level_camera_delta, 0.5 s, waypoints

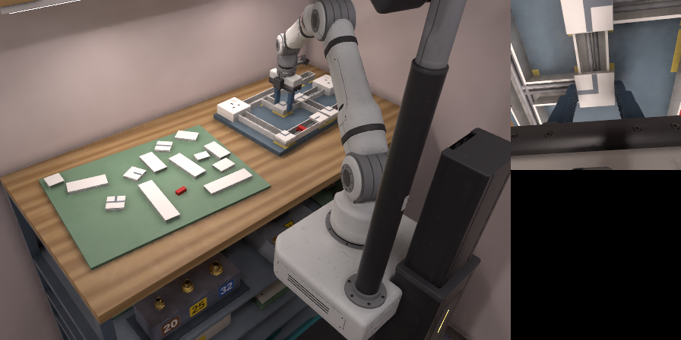R 128 813 1442, 0 100 0, 71 0 -70, 48. Base. Camera 1744, 2 61 79, 100 -4 0

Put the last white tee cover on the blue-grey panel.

R499495500499500499513
